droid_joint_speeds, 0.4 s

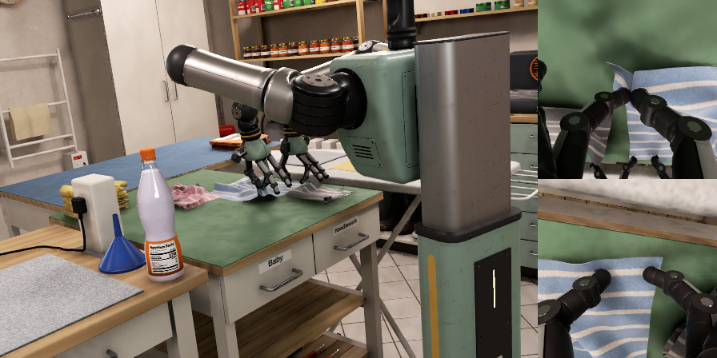R joints 102 4 -126 54 -65 32 -65, 671 -92 877, -1 5 -100, -88 -47 -1, 29, tips 0 -24 144, 23 102 129, 0 22 146, -23 102 129. L joints 111 28 -115 99 -64 16 -2, 556 107 923, 4 -14 -99, 96 29 0, 0, tips 0 12 146, 23 -78 145, 0 -4 148, -23 -87 141. Torso joints 686. Base. Camera -897 941 1347, 84 -50 -24, -53 -84 -10

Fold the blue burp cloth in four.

[0.00, -0.03, -0.02, -0.04, -0.02, 0.03, -0.02, 1.00, 0.000, 0.023, -0.004, 0.000, -0.021, 0.017, 0.000, -0.028, -0.008, 0.000, -0.019, 0.017, 0.00, 0.00, 0.00, 0.01, 0.00, 0.00, 0.00, 1.00, 0.000, 0.000, 0.000, 0.000, 0.000, 0.000, 0.000, 0.000, 0.000, 0.000, 0.000, 0.000, 0.000, 0.000, 0.000, 0.000]
